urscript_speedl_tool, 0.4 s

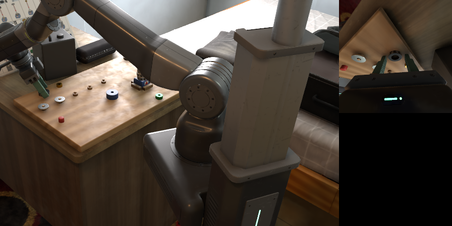R -389 757 1238, 40 91 13, -32 0 95, 52. Base. Camera 797, 3 55 83, 100 -6 0

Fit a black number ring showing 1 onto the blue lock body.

speedl(in_tool([0.001, 0.000, 0.001, 0.00, -0.01, 0.00]), a=5)
rq_move(228)
set_base([0.000, 0.000, 0.000])
